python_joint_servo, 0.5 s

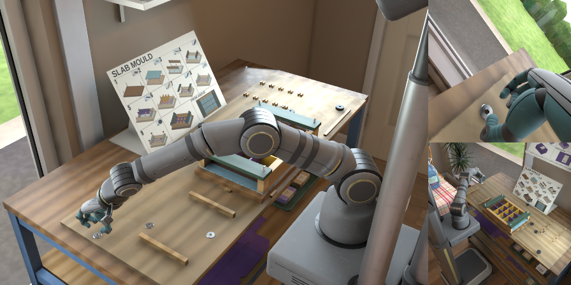R joints -37 54 2 63 -33 33 49, 568 364 30, 0 0 -100, 98 21 0, 18, tips 14 18 90, 14 61 92, 5 36 62. Torso joints 541. Base. Camera -187 883 879, 49 -67 -56, -81 -59 -1
arm.servo_j([-0.654, 0.943, 0.043, 1.099, -0.577, 0.581, 0.862])
arm.gripper.move(0.018)
arm.move_thumb(0.014, 0.018, 0.090)
arm.move_index(0.014, 0.061, 0.092)
arm.move_middle(0.005, 0.036, 0.062)
torso.move(0.541)
base.move(0.000, 0.000, 0.000)

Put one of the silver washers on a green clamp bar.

arm.servo_j([-0.665, 0.959, 0.024, 1.124, -0.587, 0.540, 0.893])
arm.move_index(0.013, 0.061, 0.092)
